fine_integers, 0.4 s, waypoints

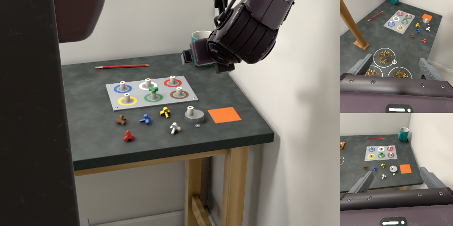R 219 -386 260, 84 -13 -52, -8 -99 12, 110. L 402 82 206, 35 -72 -60, -91 -42 -2, 110. Camera -745 -58 708, 84 -20 -50, -24 -97 -1
21927,-38629,26041,26226,-146,14543,11000,40198,8216,20566,20702,-13365,10488,11000

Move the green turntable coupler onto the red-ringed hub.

28371,-37399,23912,27262,671,13574,8598,40209,8210,20548,20697,-13363,10495,11000
